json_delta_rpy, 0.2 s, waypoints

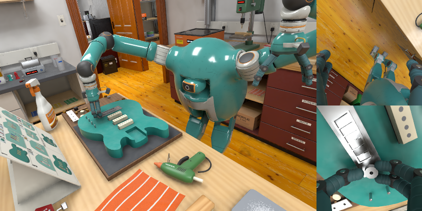R 516 -332 932, 0 0 -100, 63 77 -1, 16, tips 0 -17 129, 12 16 132, -12 16 131. L 287 380 1134, 0 1 -100, 50 -87 0, 126, tips 0 75 145, 12 -74 147, -12 -74 147. Base. Camera 959 438 1397, -67 -57 -48, -60 79 -11

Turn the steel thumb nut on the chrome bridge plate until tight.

{"right": {"position": {"x": 0.0, "y": -0.1, "z": 0.0}, "rotation": {"roll": 0.1, "pitch": 0.0, "yaw": 0.1}, "grip": 0.15, "thumb": {"thumb_x": 0.0, "thumb_y": -1.0, "thumb_z": 0.0}, "index": {"index_x": 0.0, "index_y": 1.3, "index_z": -0.9}, "middle": {"middle_x": 0.0, "middle_y": 1.4, "middle_z": -0.8}}, "left": {"position": {"x": 0.0, "y": -0.1, "z": 0.0}}, "base": {"forward": 0.0, "left": 0.1, "turn_left": 0.0}}
